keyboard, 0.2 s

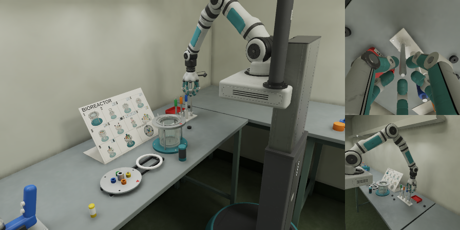R 105 501 1589, 0 100 0, -68 0 -73, 30, tips 0 -23 147, 22 -7 146, 13 18 146, -14 18 146, -22 -7 146. Base. Camera 673, -1 38 92, 100 4 0

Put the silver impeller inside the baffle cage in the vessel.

> f2
